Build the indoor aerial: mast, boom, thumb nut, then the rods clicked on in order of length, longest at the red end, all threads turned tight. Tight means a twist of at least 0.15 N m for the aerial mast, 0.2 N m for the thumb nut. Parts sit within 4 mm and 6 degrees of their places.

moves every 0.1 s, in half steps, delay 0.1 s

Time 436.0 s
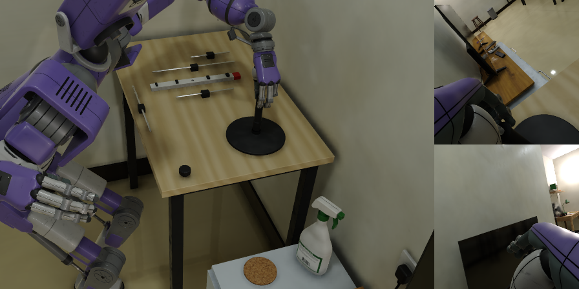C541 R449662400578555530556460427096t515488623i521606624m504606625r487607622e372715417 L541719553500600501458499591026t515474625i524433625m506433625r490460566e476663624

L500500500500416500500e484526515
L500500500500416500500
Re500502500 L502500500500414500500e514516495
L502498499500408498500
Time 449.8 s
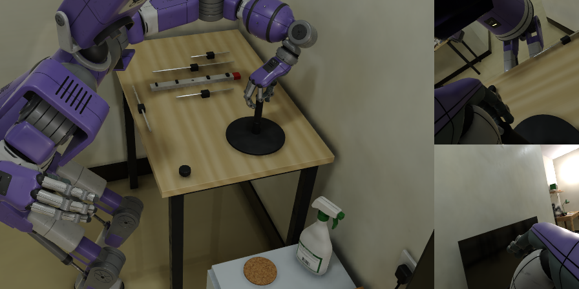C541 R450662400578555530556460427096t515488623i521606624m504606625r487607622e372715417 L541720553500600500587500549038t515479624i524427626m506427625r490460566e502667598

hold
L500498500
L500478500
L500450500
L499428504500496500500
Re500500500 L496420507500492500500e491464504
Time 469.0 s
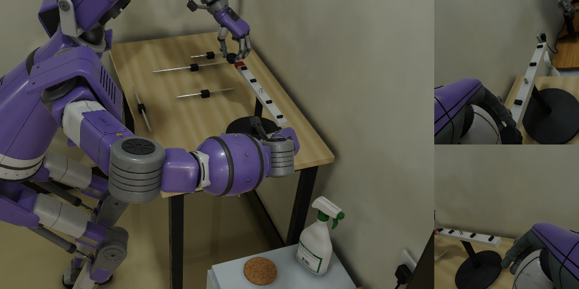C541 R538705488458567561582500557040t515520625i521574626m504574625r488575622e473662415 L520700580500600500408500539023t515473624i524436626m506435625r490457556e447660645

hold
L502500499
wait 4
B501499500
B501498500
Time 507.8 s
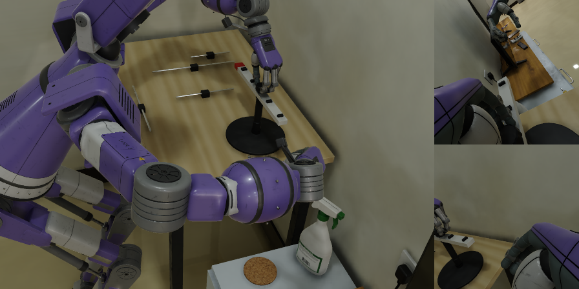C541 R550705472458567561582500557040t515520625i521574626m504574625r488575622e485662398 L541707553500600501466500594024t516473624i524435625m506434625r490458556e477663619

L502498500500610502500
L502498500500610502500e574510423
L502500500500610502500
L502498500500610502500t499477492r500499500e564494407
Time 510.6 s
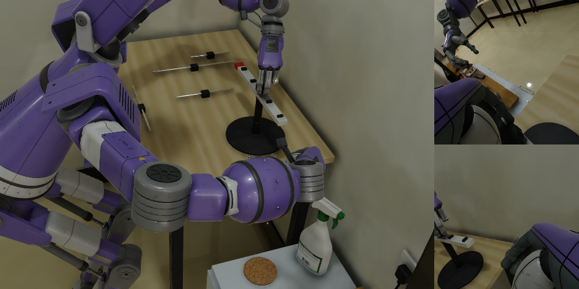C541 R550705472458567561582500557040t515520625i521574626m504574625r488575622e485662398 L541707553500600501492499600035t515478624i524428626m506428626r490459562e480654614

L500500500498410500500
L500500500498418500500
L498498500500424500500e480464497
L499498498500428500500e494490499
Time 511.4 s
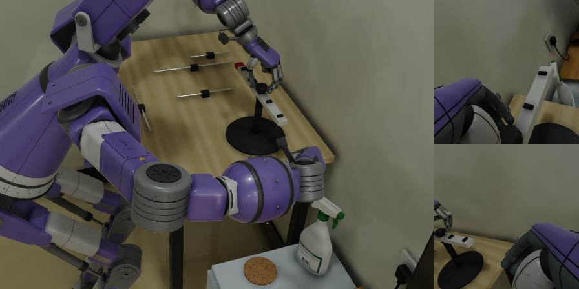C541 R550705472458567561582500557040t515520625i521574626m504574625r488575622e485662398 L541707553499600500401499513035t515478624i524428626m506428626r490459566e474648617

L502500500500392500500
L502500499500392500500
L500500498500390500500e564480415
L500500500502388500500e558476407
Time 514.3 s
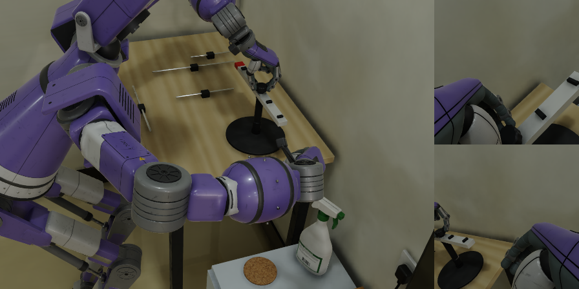C541 R550705472458567561582500557040t515520625i521574626m504574625r488575622e485662398 L541707553500600501400500495023t516473624i523435625m505435625r490459559e476650616

L501500502498592501500
L501500502500588502500m501511496r500499499e491522512
L501500502500586502500
L502500500500586502500e520524493
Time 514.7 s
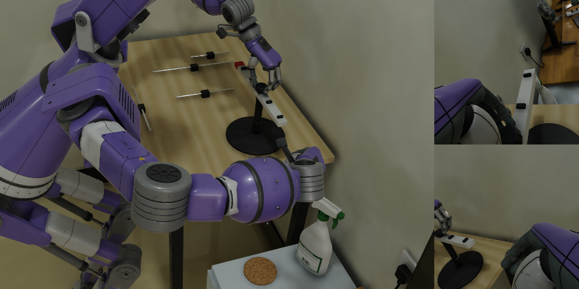C541 R550705472458567561582500557040t515520625i521574626m504574625r488575622e485662398 L541707553500600501426500567023t516473624i524435625m506435625r490458557e471657622

L502500500498590501500
L502500500500598502500
L502500500500606502500t498477493m499511496e566522450
L502500500500610502500
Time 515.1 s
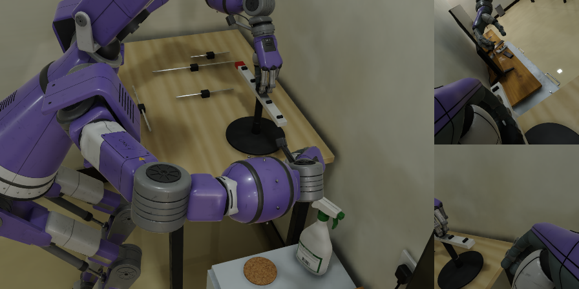C541 R550705472458567561582500557040t515520625i521574626m504574625r488575622e485661398 L541707553501600501486499599023t517473624i524435625m507435625r490457556e481663616

L500500500500612502500
L500500498501614504500t495479493e576506407
L500500498501614504500
L498498500501584502500
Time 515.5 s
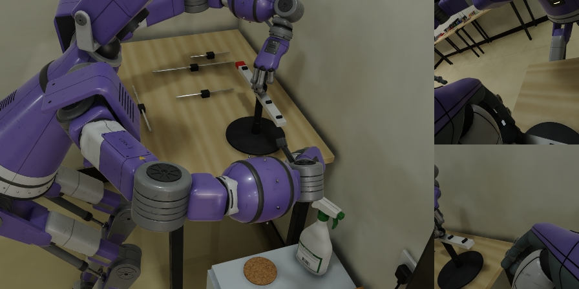C541 R550705472458567561582500557040t515520625i521574626m504574625r488575622e485662398 L541707553501600500563500578023t520472624i523433625m505435625r490457556e496665598

L498498500502542500500t490479493i499515496
Lt487479492m501509496e505494489
Lt485479492
hold
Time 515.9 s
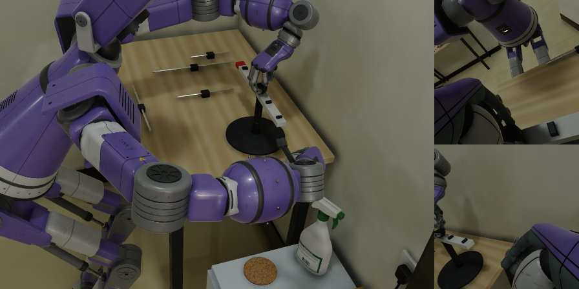C541 R550705472458567561582500557040t515520625i521574626m504574625r488575622e485662398 L541707553500600500582500557022t522472624i524434626m505436625r490457556e498665594

hold
L500498500500516502500t486479492i498512496
L500498500500538500500
L502500499500538500500
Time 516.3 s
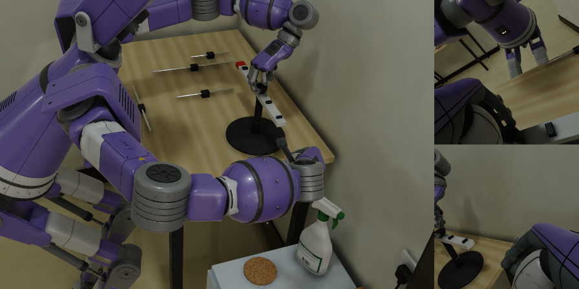C541 R550705472458567561582500557040t515520625i521574626m504574625r488575622e485662398 L541707554500600500584500554022t521472624i524435625m505435625r490457556e498665593

L501500496500520500500
hold
hold
L502498499500506500500e499488494
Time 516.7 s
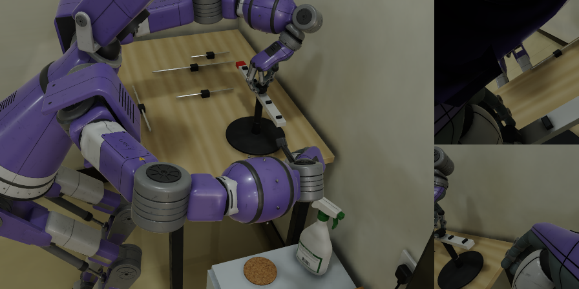C541 R550705472458567561582500557040t515520625i521574626m504574625r488575622e485662398 L541707554500600500592500539022t521471624i524435625m505435625r490457556e500665589

L503500497500522500500e503472480
L501500496500536498500e507464473
L500498498500528500500
hold
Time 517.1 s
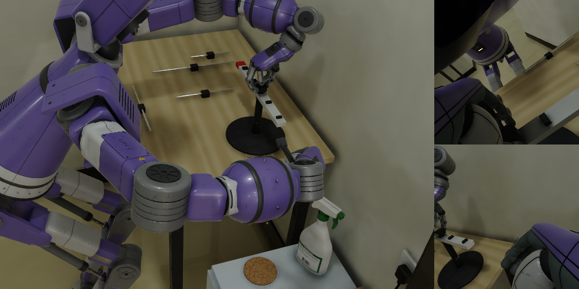C541 R550705472458567561582500557040t515520625i521574626m504574625r488575622e485662398 L541707554500600500596500527021t522471624i524435625m505435625r490457556e501660586

hold
hold
Lt493490497i500506498m501505498
Lt500499500i500499500m500501500
Lt500501500m500499500
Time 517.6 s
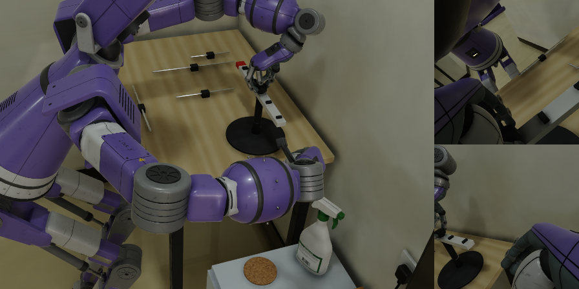C541 R550705472458567561582500557040t515520625i521574626m504574625r488575622e485662398 L541707554499600500597501523021t524471624i524435625m505435625r490457556e501660585

Lt498502500i499499500m500498500
Lt497502500i500498500m500497500
Lt498503500i500498500m500497500
Lt498503500i500497500m500496500
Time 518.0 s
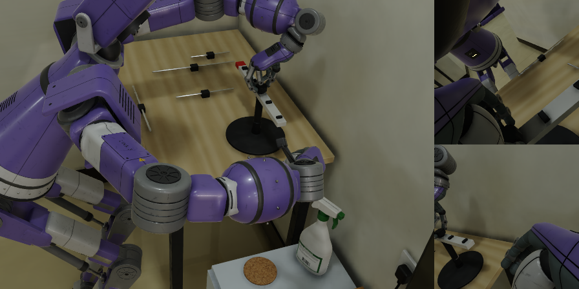C541 R550705472458567561582500557040t515520625i521574626m504574625r488575622e485662398 L541707553500600500597500522027t523474624i524432625m505432625r490457556e501660585

Lt499503500m500498500
Lt497502500r500501503
Lt495501500i500499500m501500500r500501505
Lt495501501r500502506
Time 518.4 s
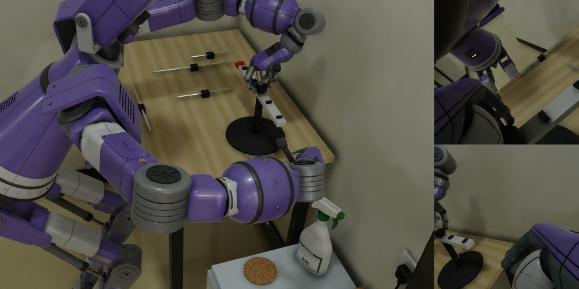C541 R550705472458567561582500557040t515520625i521574626m504574625r488575622e485662398 L541707553500600500598500522033t521477624i524430625m505429625r490458558e501660585

Lt496501501m501500500r500501506
Lt497501500
Lr500500503
Re500500500 L500486500e497478495
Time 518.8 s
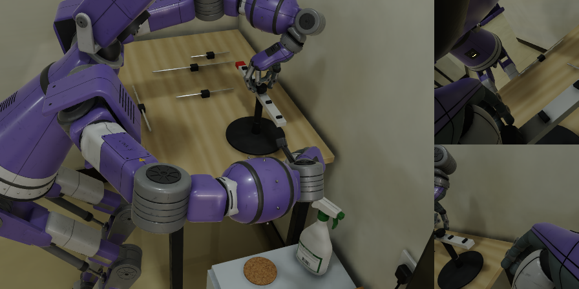C541 R550705472458567561582500557040t515520625i521574626m504574625r488575622e485662398 L541707553500600500598500522034t516478625i524429625m506429625r490459565e501660585

L500458500e491450487
L496444509500490498500e486442499
L489452530500476500500
L481466551500466500500
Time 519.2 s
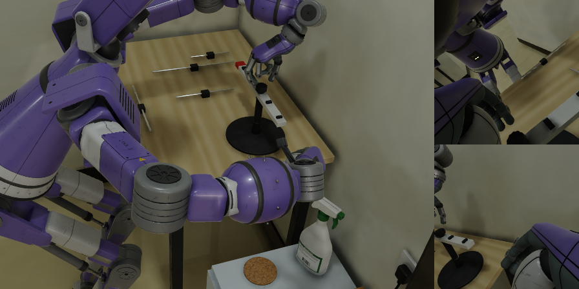C541 R550705472458567561582500557040t515520625i521574626m504574625r488575622e485662398 L540699555500600500596500527034t515478624i524429625m506429625r490460566e498650587

L477480560500464500500
L474490564500462500500e456488570
L475496562500464500500
L475502562500464500500
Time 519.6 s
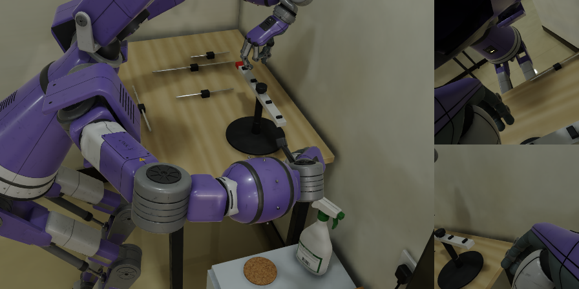C541 R550705472458567561582500557040t515520625i521574626m504574625r488575622e485662398 L535695568500600500585500552034t515478624i524429625m506429625r490460566e489648601

L474506566500462502500
L476510566500462502500
L477514562500464500500
L475516562500464500500
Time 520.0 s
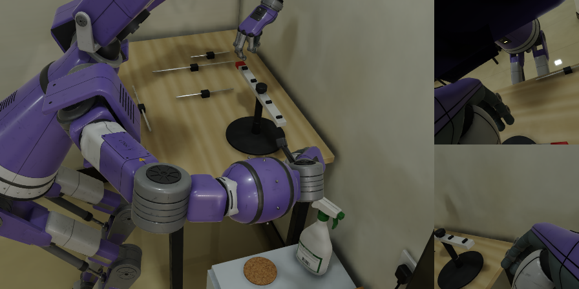C541 R550705472458567561582500557040t515520625i521574626m504574625r488575622e485662398 L530696580500600500570500572034t515478624i524429625m506429625r490460566e481650612

L475520560500464500500
L477526558500464500500
L477530558500462500500
L478534554500464500500e445538538
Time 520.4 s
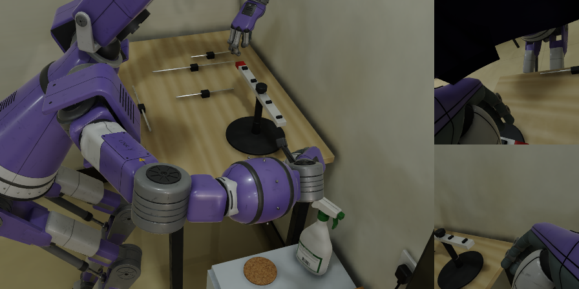C541 R550705472458567561582500557040t515520625i521574626m504574625r488575622e485662398 L525701595500600500544500590034t515478624i524429625m506429625r490460566e466655624

L479538552500464500500e444536534
L479544551500462500500
L483548545500462500500
L484554541500462500500
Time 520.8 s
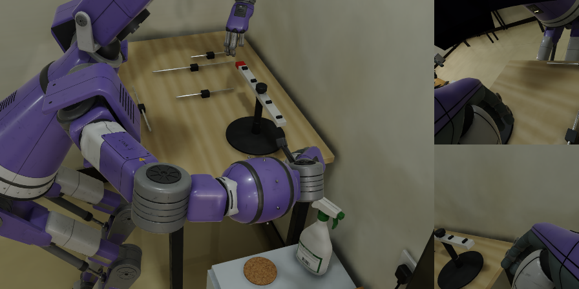C541 R550705472458567561582500557040t515520625i521574626m504574625r488575622e485662398 L520710606500600500517500599034t515478624i524429625m506429625r490460566e455663631

L488556534500464500500
L489560528500464500500
L490564522500464500500
L492564515500464500500
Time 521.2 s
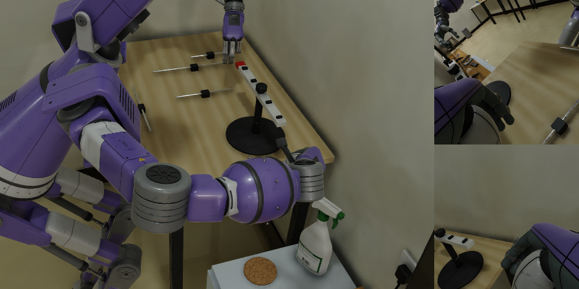C541 R550705472458567561582500557040t515520625i521574626m504574625r488575622e485662398 L517723613500600500490500599034t515478624i524429625m506429625r490460566e446668634

L496562509500466498500
L499546504500474498500
L500522502
hold
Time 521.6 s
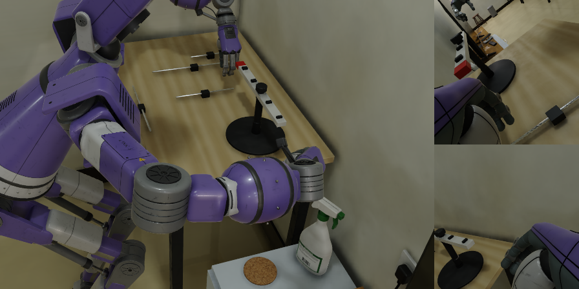C541 R550705472458567561582500557040t515520625i521574626m504574625r488575622e485662398 L517734615500600500468500595034t515478624i524429625m506429625r490460566e441671635

hold
hold
B497504500
B493510500
B488517500
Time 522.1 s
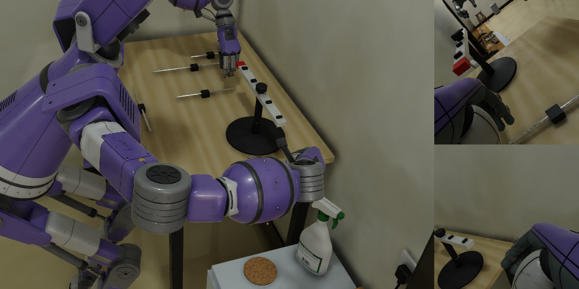C541 R549705473458567561582500557040t515520625i521574626m504574625r488575622e483662400 L516734616500600500469500595034t515478624i524429625m506429625r490460566e440671637

B483523499
B480529499
B478532499
B477533499
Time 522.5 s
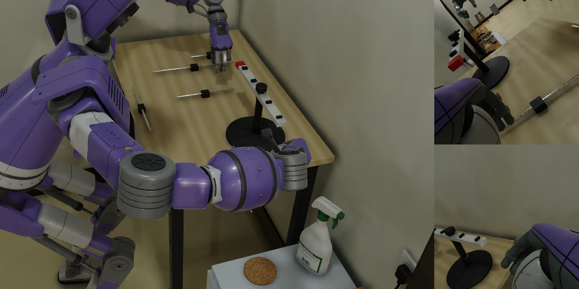C541 R540705482458567561582500557040t515520625i521574626m504574625r488575622e473662410 L507734625500600500469500595034t515478624i524429625m506429625r490460566e431671647

B476533499
B478531500
B481527500
B484523499
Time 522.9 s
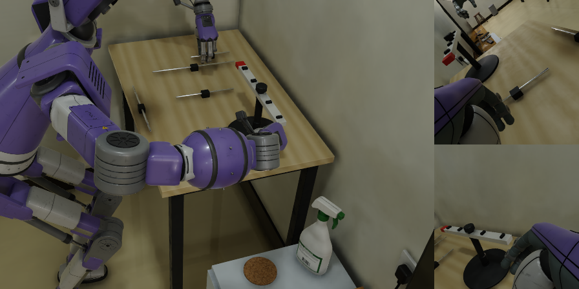C541 R530705494458567561583500556040t515520625i521574626m504574625r488575622e464662420 L497734637500600500469500595034t515478624i524429625m506429625r490460566e422671657

B488517499
L500500498 B493510500
hold
hold
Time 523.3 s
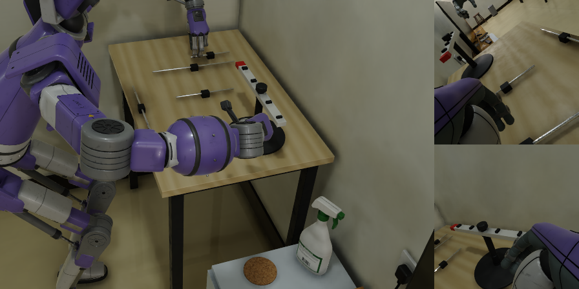C541 R523705501458567561583500556040t515520625i521574626m504574625r488575622e458662427 L490734644500600500469500595034t515478624i524429625m506429625r490460566e415671664

hold
L500500500
hold
hold
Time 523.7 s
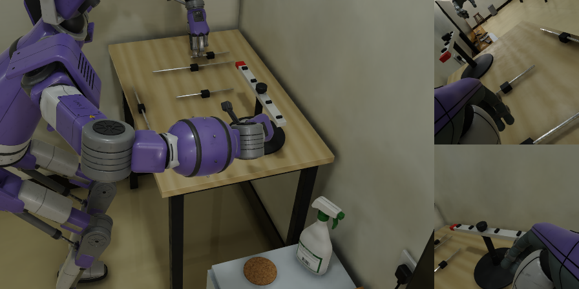C541 R523705501458567561583500556040t515520625i521574626m504574625r488575622e458662427 L491734643500600500469500595034t515478624i524429625m506429625r490460566e416671664

hold
L500518498
L499538496
L499550496
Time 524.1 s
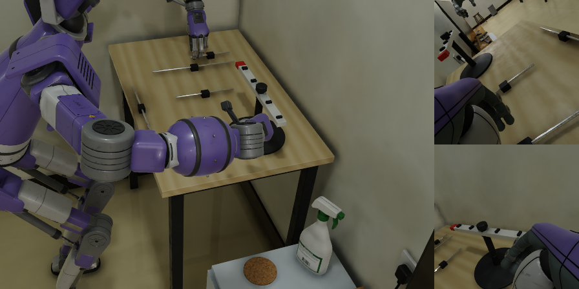C541 R523705501458567561583500556040t515520625i521574626m504574625r488575622e458662427 L491737643500600500469500595034t515478624i524429625m506429625r490460566e416672664

L500550498
L500544500
L500532500
L500518500
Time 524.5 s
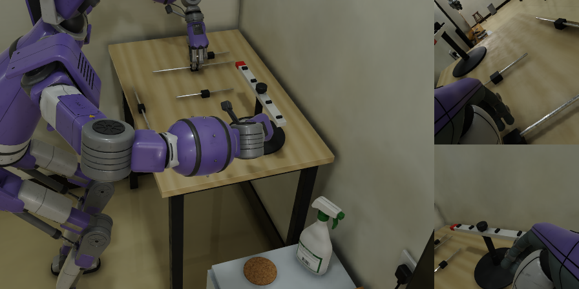C541 R523705501458567561583500556040t515520625i521574626m504574625r488575622e458662427 L491747643500600500469500595034t515478624i524429625m506429625r490460566e418674664

hold
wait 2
Lt500496500i500505500m500505500
hold
Lt500496500i500505500m500505500
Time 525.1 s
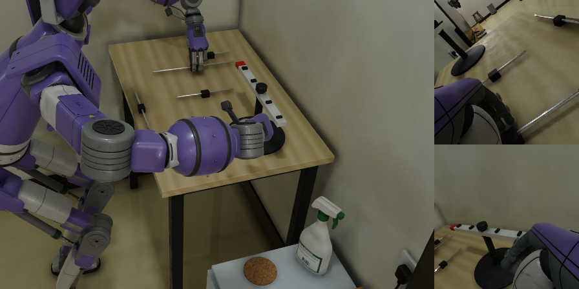C541 R523705501458567561583500556040t515520625i521574626m504574625r488575622e458662427 L491748643500600500469500595030t515476624i524431625m506431626r490460566e419674664

Lt500496500i500505500m500505500
Li500505500m500505500
Lt499496500i500505500m500505500
Lt499496500i500505500m500506500
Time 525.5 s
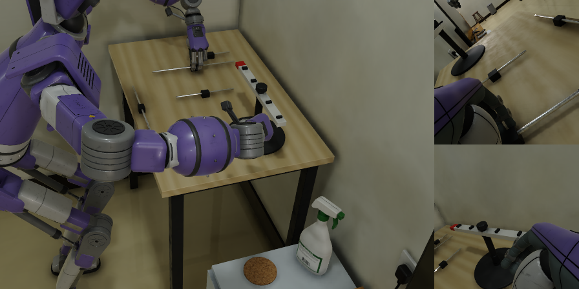C541 R523705501458567561583500556040t515520625i521574626m504574625r488575622e458662427 L491748643500600500469500595020t516472624i524438626m506438626r490460566e419674664

Lt500501500i500506500m500506500
Lt501495499i500503499m500502499
Lt502484495i499505497m500505496r500500498
Lt502474491i498508496m500508495r500500497
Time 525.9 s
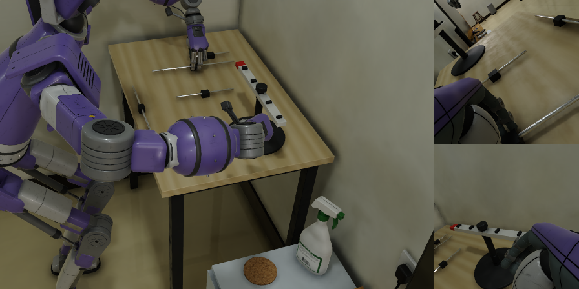C541 R523705501458567561583500556040t515520625i521574626m504574625r488575622e458662427 L491748643500600500469500595017t515473625i524441626m506441626r490460566e419674664

Lt502475491i498510496m500510495
L500488500t502477492i498512496m499511495r500500497
L500464500r500500497
L504436493
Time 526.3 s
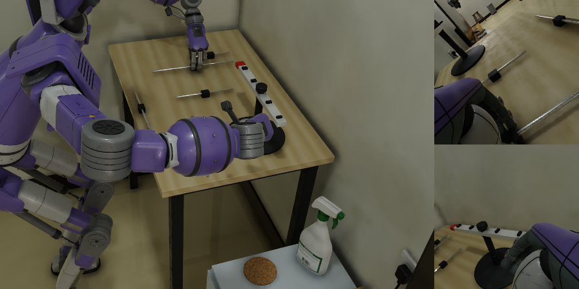C541 R523705501458567561583500556040t515520625i521574626m504574625r488575622e458662427 L491746643500600500469500595015t515470624i524440625m506440625r490459562e418674664

L513414481r500500497
L523406466500498500500e508474500
L533412450e524472496
L542420438r500499498e539472491
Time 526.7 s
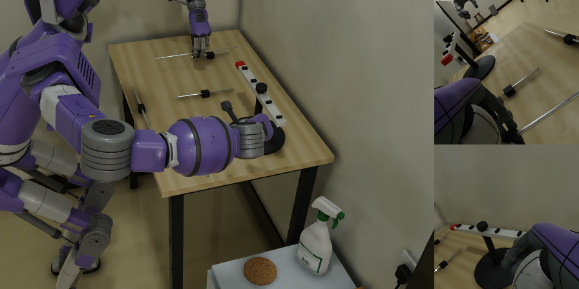C541 R523705501458567561583500556040t515520625i521574626m504574625r488575622e458662427 L494728638501600500468500595015t515470624i524440625m505440625r490459559e419669664

L548428429500500502500e551470484
L552436424e556468481
L555444419m500511495r500499499e560466475
L555450419
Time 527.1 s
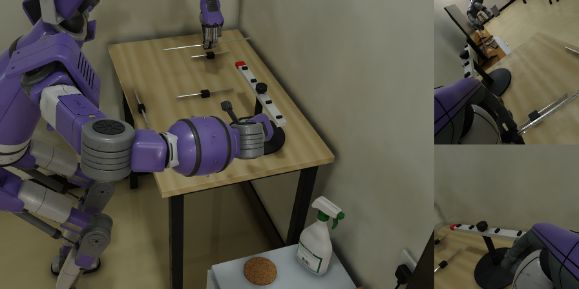C541 R523705501458567561583500556040t515520625i521574626m504574625r488575622e458662427 L505713622500600500468500595015t515470624i524440625m505440625r490458557e431662659

L555454417
L558458413
L558464413500498498500
L559472411e566474448
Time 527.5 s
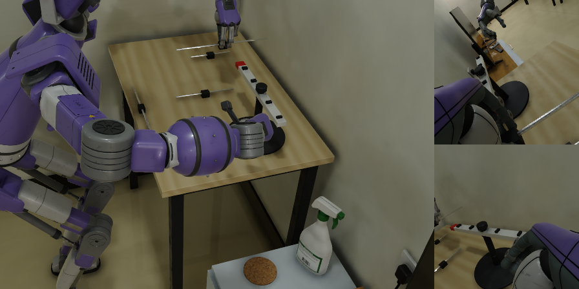C541 R523705501458567561583500556040t515520625i521574626m504574625r488575622e458662427 L517703604499600500468500595015t515470624i524440625m506440625r490458556e445657650

L559480411e566476442
L552494422498498500500e556484446
L539512442
L523518466
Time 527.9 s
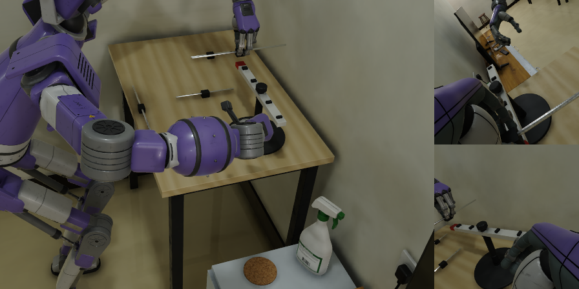C541 R523705501458567561583500556040t515520625i521574626m504574625r488575622e458662427 L529700586499600500467500594015t515470624i524440625m506440625r490458556e458653639

L510512486
hold
hold
hold
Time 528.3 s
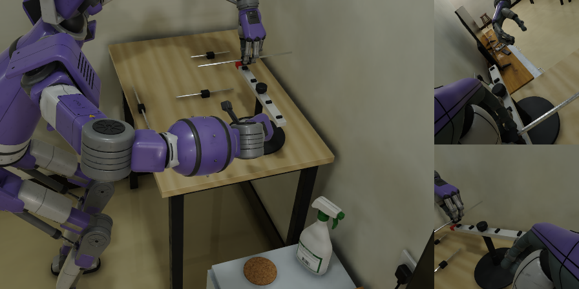C541 R523705501458567561583500556040t515520625i521574626m504574625r488575622e458662427 L531703582500600500467500594015t515470624i524440625m506440625r490458556e459654638

hold
L500504500
L500510500501502502500
L500512500
L500510498
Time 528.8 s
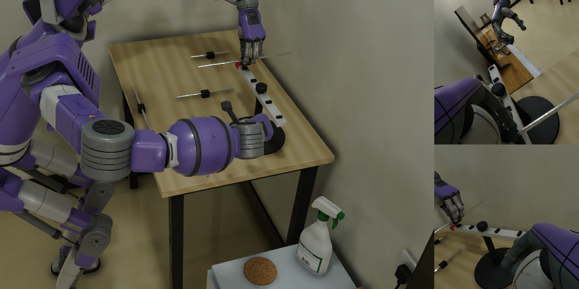C541 R523705501458567561583500556040t515520625i521574626m504574625r488575622e458662427 L531704583499600500468499595015t515470624i524440625m506440625r490458556e460655637

L500508500
L498508500
L500510500
L500510500
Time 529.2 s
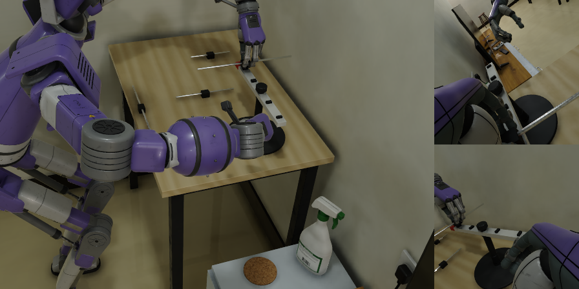C541 R523705501458567561583500556040t515520625i521574626m504574625r488575622e458662427 L530706582499600500468499595015t515470624i524440625m506440625r490458556e460655637

L500510500
L500510502
hold
hold
